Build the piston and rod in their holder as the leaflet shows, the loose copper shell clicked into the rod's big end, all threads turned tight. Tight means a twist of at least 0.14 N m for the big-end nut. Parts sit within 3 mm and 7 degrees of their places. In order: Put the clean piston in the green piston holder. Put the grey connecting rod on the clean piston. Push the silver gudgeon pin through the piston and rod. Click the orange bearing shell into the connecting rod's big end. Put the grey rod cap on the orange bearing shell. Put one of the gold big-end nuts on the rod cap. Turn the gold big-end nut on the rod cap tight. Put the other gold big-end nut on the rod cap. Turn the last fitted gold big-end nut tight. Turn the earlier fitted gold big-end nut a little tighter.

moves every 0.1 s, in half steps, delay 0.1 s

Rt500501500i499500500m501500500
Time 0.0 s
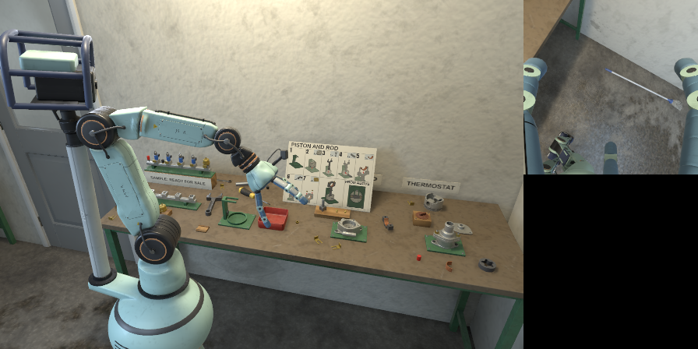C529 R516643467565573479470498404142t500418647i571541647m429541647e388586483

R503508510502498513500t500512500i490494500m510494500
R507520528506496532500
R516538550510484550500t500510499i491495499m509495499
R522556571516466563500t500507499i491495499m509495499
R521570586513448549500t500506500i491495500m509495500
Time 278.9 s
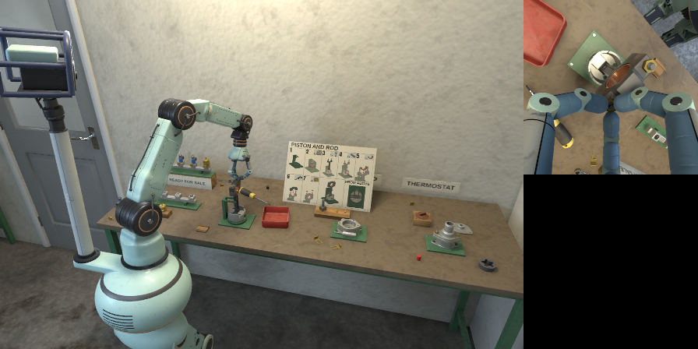C529 R468697598490595472402494516009t500488633i511506633m489507632e423603554

R500502500489598471500
R500502500489598471500
R500502500488598473500i488491489m512496493
R500502500488598473500
R503502499487600470500
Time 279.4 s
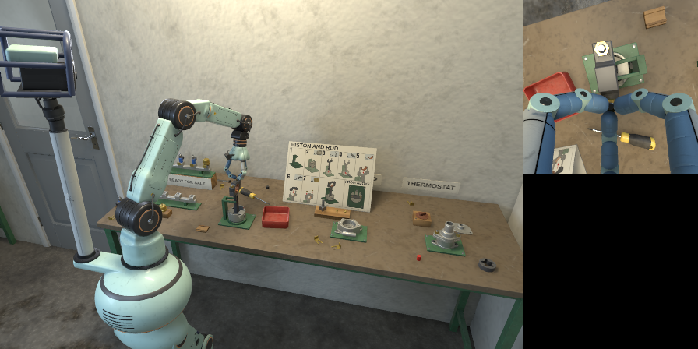C529 R468697598489595471457522587007t500488633i510507632m489504631e423603554

R501500498487600470500
R501502498489598471500t500510492i489492490m512498493
R501502498489598471500
R500502500489600471500
R500500500489598471500
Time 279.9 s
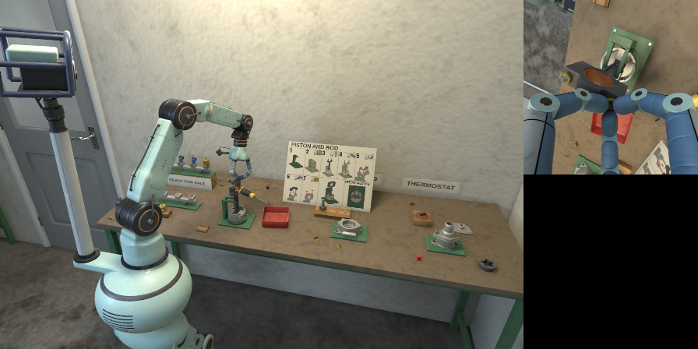C529 R468697598489595471551530580007t500488634i510506631m490505632e423603554

R500500500489598471500i490491492
R500500500489598471500
R500500500487600470500
R500502500487600470500
R500502500489598471500
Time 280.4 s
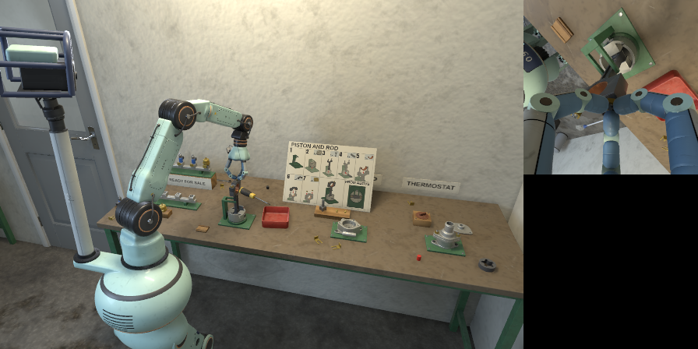C529 R468697598489595471599512501007t500489633i510506631m490507633e423603554

R503502499489598471500
R503502499489598471500m511494491
R501502498489598471500
R500502500487600470500
R500502500487600470500m507492493
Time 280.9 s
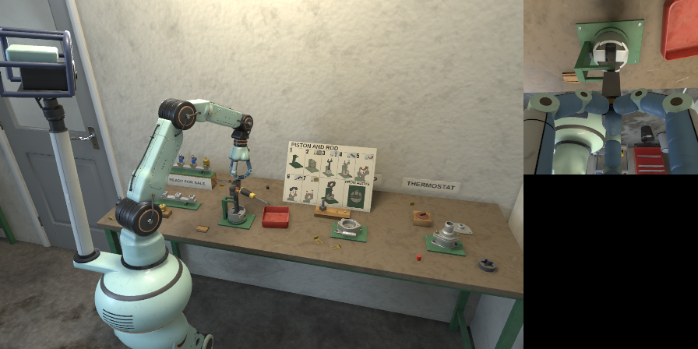C529 R468697598489595472559484421006t500489632i510506632m493508632e423603554

R500502500489598471500
R499502497489598471500
R501500498489598471500
R500502500492566480500
R500502500496526492500i489491490m506490493
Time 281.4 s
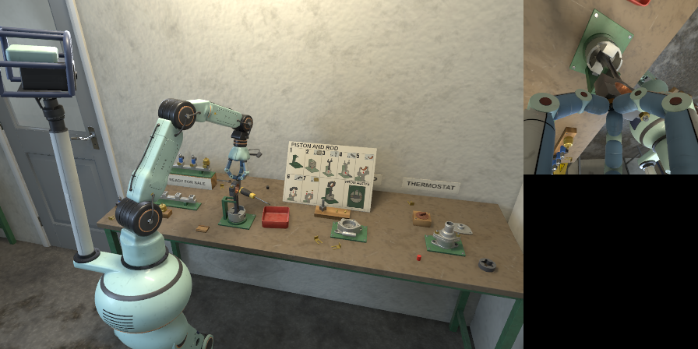C529 R468697598489595472466470411006t500489632i511505632m493509632e423603554

Rt500507495i490492491m505491494
Rt500508494i488492489m506490493
Rt500507495i490493491m505491494
R500500500t500503498i496497497m502496498
R500498500t500499500i501501500m500501500
Rt500497500i503502500m498502500
R500498500499496502500t500496500i504502500m497502500
R500500500503466510500t500497500m497502500
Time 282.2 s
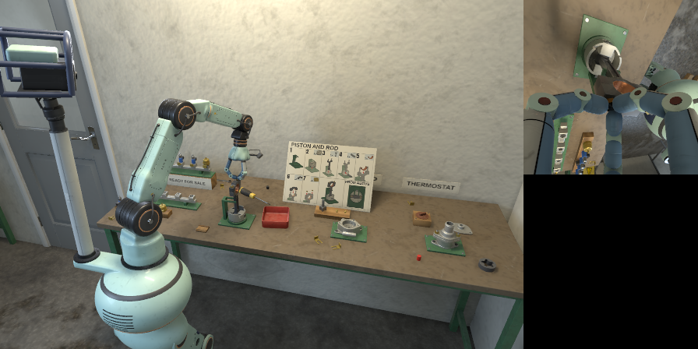C529 R468697598489595472455470416008t500488632i511505632m493509631e423603554

R500500500509426522500i501501500m496500500
R500500500512406527500t500499501i500501500m496499501
R500500500512402527500
R500500500511400529500i500501500m498499501
R500500500511400529500
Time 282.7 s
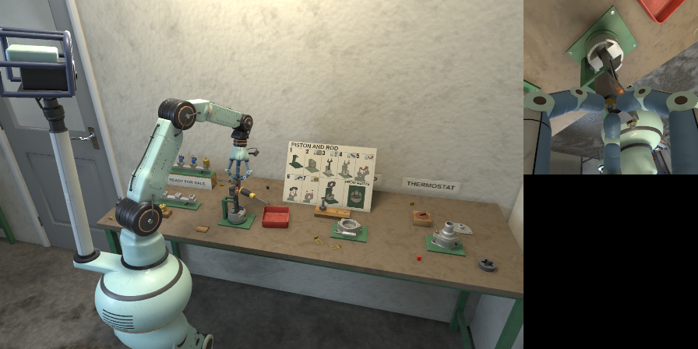C529 R468697598490595472521474406015t500484632i514507633m488509632e423603554

R500500500511402529500
R500500500513402530500
R500500500513402530500
R500500500511400529500
R500500500512402527500
